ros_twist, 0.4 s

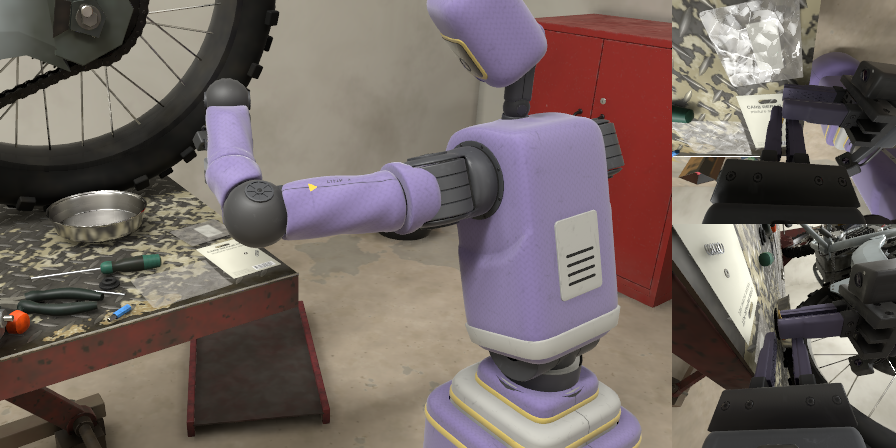R 362 330 33, 13 99 0, 0 0 100, 16. L 344 340 42, 0 0 -100, -14 -99 0, 5. Camera -538 761 447, 75 -52 -39, -56 -83 2

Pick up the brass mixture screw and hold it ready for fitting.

right_twist: {linear: {x: 0.000, y: 0.005, z: 0.001}, angular: {x: 0.00, y: 0.00, z: 0.00}}
right_gripper: {position: 0.016}
left_twist: {linear: {x: 0.000, y: 0.000, z: 0.000}, angular: {x: 0.00, y: 0.00, z: 0.00}}
left_gripper: {position: 0.005}
